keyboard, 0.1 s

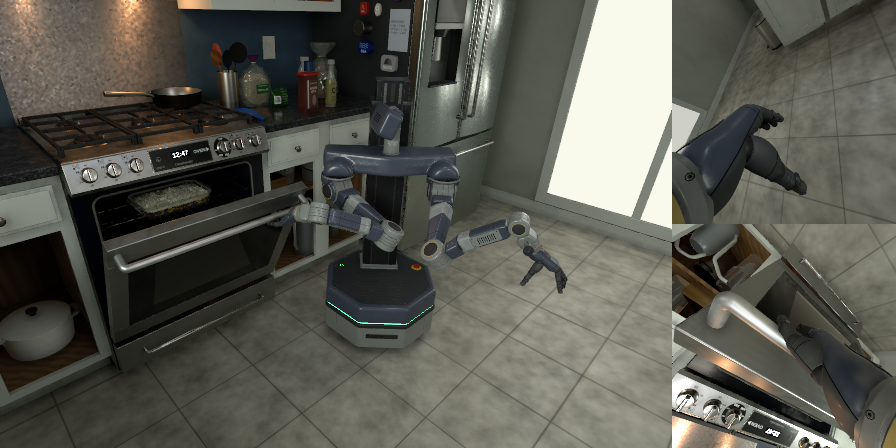R -206 654 1444, -69 -31 65, -23 95 21, 0, tips 64 98 77, 23 81 105, 5 84 112, -13 79 107, -34 109 99. L 712 819 1172, -1 100 0, -95 0 30, 96, tips 15 12 123, 21 -106 124, 4 -106 125, -13 -107 122, -28 -104 102. Camera 1358, 1 45 89, 100 -2 0

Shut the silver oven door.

R> a19 r14 w16 i1
